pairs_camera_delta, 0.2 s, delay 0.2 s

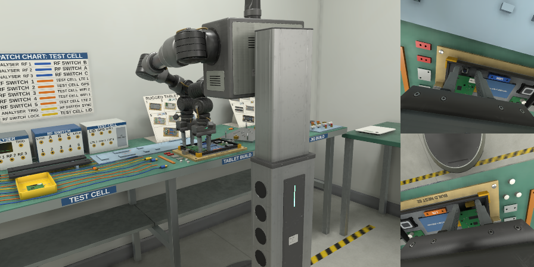R 21 75 1504, 4 98 21, -83 15 -54, 37. L -62 51 1624, 4 98 21, 83 -15 54, 37. Base. Camera 434, -4 -98 -21

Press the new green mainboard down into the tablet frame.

R: position x=-1 y=+3 z=+2 rotation rx=+0.0 ry=+0.0 rz=+0.1 | L: position x=+1 y=+4 z=-1 rotation rx=+0.2 ry=-0.1 rz=+0.1 | base forward=+0 left=+0 turn_left=+0.0
